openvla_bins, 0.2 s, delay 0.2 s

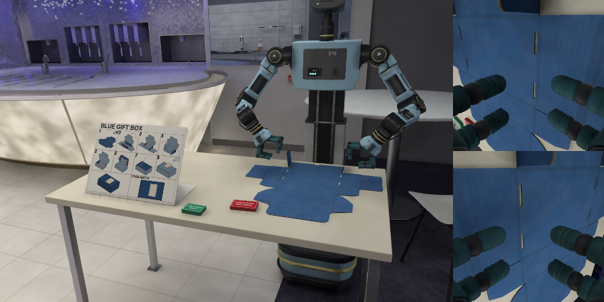R 221 22 1591, 60 80 4, 71 -51 -47, 35, tips 19 -26 110, 19 26 110, -19 26 111, -19 -26 110. L 519 50 1477, -53 70 48, 76 64 -9, 36, tips 19 26 110, 19 -26 110, -19 -26 110, -19 26 111. Base. Camera 612, -4 -95 -32

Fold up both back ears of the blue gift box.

110 143 106 128 128 128 79 128 128 128 128 128 128 128 128 128 128 128 128 124 144 101 128 128 128 82 128 128 128 128 128 128 128 128 128 128 128 128 128 128 128
